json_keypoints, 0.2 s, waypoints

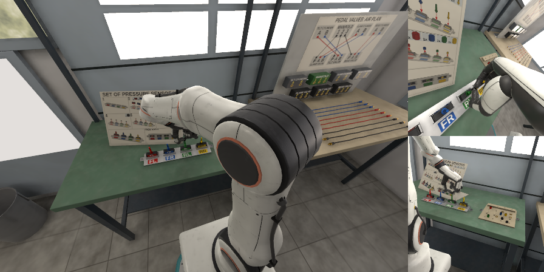R 551 69 951, -1 4 -100, 45 -89 -4, 0, tips 25 51 155, 26 80 157, 9 63 95, -14 59 85, -31 58 77. Base. Camera 19 133 1492, 68 -21 -70, -30 -95 0
{"arm": {"points": [552.3, 65.1, 1070.5, 546.1, 78.3, 950.9, 555.1, 60.4, 950.2], "thumb": [25.4, 50.8, 154.7], "index": [26.2, 80.1, 156.6], "middle": [9.2, 62.8, 95.1], "ring": [-13.9, 58.7, 84.8], "little": [-30.8, 57.8, 76.7]}, "base": [0.0, 0.0, 0.000]}

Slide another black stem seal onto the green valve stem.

{"arm": {"points": [556.0, 56.1, 1064.0, 545.9, 78.1, 946.0, 555.1, 60.0, 943.7], "thumb": [26.0, 53.8, 153.4], "index": [26.6, 77.8, 155.6], "middle": [9.2, 62.9, 95.0], "ring": [-14.0, 58.8, 84.7], "little": [-30.2, 57.3, 77.1]}, "base": [0.0, 0.1, 0.000]}
